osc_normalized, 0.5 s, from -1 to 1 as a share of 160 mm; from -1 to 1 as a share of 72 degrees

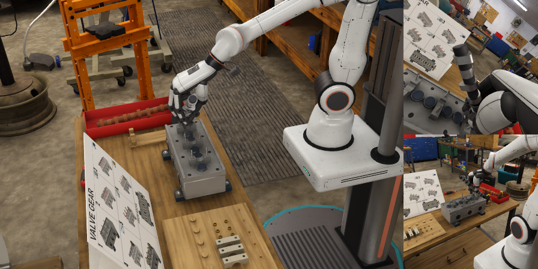R 533 -74 167, 10 2 -99, 99 -7 10, 0, tips 22 60 173, 33 73 176, 8 77 175, -14 61 79, -31 59 72. Base. Camera 758 1172 958, -17 -81 -56, -97 24 -5

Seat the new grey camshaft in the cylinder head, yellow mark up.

[0.015, 0.039, -0.028, 0.000, 0.000, 0.000, 1.00, -0.003, 0.017, -0.002, -0.003, -0.009, 0.000, 0.000, -0.007, -0.001, 0.000, 0.000, 0.000, 0.000, 0.000, 0.000, 0.000, 0.000, 0.000]
